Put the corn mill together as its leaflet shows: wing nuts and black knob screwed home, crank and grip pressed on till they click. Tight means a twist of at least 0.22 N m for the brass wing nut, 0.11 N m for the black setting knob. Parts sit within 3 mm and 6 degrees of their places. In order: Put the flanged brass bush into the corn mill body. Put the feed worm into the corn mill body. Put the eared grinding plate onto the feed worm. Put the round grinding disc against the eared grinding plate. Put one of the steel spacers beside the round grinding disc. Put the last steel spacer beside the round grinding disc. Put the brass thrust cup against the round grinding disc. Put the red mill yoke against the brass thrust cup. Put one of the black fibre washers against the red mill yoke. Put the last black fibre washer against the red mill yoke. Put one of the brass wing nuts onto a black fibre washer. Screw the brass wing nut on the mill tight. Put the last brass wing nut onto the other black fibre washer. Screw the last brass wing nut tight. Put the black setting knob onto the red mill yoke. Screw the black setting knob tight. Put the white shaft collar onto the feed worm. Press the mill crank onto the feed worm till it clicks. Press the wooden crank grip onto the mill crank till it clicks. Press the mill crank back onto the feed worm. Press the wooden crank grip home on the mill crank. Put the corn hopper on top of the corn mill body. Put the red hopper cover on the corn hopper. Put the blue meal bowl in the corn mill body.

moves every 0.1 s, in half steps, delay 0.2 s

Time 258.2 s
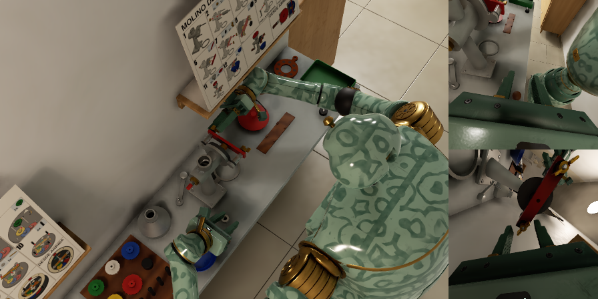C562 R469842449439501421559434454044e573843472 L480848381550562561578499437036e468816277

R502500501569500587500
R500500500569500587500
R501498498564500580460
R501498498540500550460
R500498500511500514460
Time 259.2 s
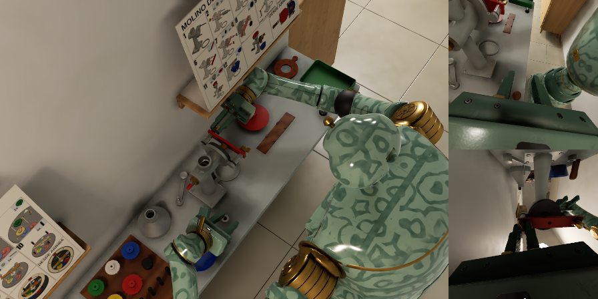C562 R469842449439501421579497439012e572845471 L480848381550562561578499437036e468816277

R502498501431500413500
R502498501431500413500
R502498501433500414500
R502498501433500414500e503498504
R503498499437500419532
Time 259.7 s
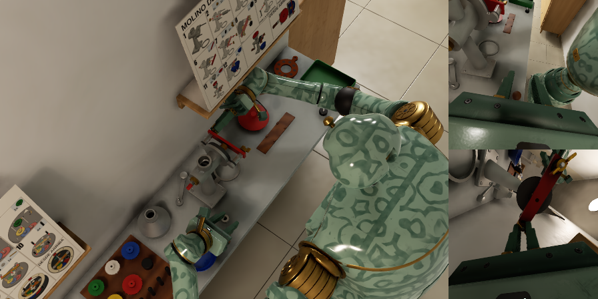C562 R469842449439501420539413470012e573843473 L480848381550562561578499437036e468816277

R503498499460500450500
R503498499489500486500
R500500500525500532500
R500500500554500568500
R501500498567500583500
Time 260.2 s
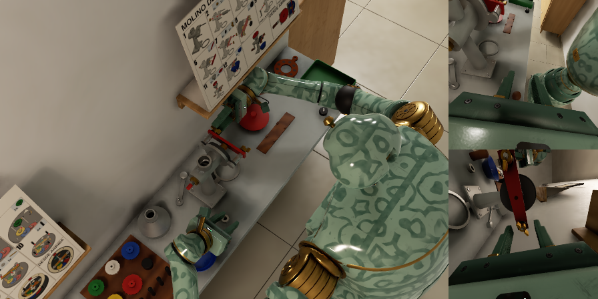C562 R470842449440501420505400495044e573842473 L480848381550562561578499437036e468816277

R501498498565500582460
R500498500541500553460
R500500500511500514473
R501498498475500468500
R501498498446500432500e500498500
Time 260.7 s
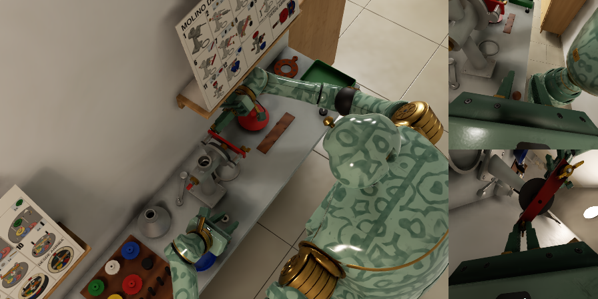C562 R469842449439501421558432455012e573843472 L480848381550562561578499437036e468816277

R501498498433500414500
R501498498435500418532
R501498498458500449500
R503500499489500486500
R502500501525500530500
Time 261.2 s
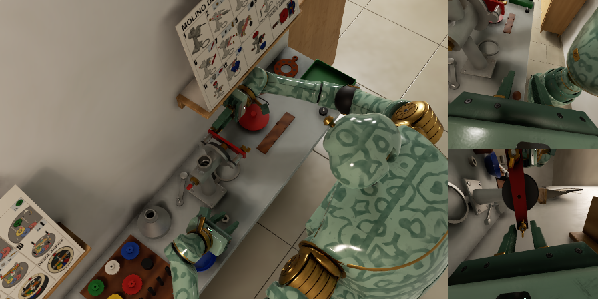C562 R469842449439501420504400496043e573842473 L480848381550562561578499437036e468816277

R502500501554500568500
R500500500566500585500
R501500498569500587500
R501498498569500587500e497508492
R500498500569498587500
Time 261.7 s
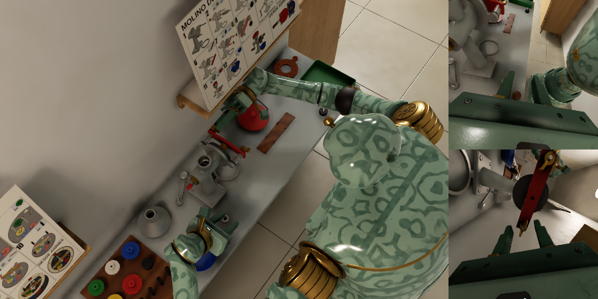C562 R469842449439501421553427458044e573843472 L480848381550562561578499437036e468816277

R500500500567500586500
R502498501567500586500
R503500499567500586500
R501498498566500580460
R500500500542500551460
